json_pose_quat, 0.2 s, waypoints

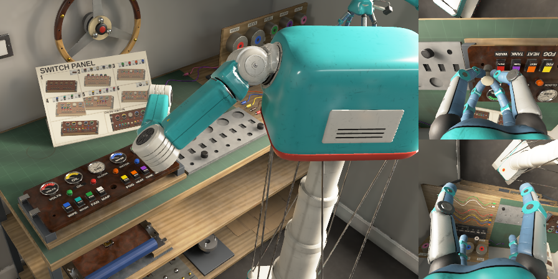R 387 -160 474, 0 0 -100, 0 100 0, 126, tips 0 -73 123, 72 0 123, 0 72 123, -72 0 123. L 184 503 140, 2 -1 -100, -98 18 -2, 16, tips 0 14 123, 16 0 123, 0 -15 123, -14 0 123. Base. Camera -996 509 1111, 78 -11 -62, -9 -99 6
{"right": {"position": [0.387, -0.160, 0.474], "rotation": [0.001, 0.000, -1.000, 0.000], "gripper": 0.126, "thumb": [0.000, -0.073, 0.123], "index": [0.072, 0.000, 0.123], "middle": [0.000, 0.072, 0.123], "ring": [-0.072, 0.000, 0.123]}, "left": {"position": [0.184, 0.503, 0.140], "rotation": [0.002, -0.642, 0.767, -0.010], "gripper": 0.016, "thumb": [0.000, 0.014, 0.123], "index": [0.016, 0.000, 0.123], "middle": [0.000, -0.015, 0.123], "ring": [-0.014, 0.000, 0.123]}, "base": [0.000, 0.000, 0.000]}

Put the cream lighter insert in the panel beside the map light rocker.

{"left": {"position": [0.156, 0.547, 0.139], "rotation": [0.003, -0.642, 0.766, -0.009], "gripper": 0.001, "thumb": [0.000, 0.000, 0.115], "index": [-0.004, 0.000, 0.112], "middle": [0.000, 0.005, 0.111], "ring": [0.006, 0.000, 0.111]}, "base": [0.000, 0.000, 0.001]}
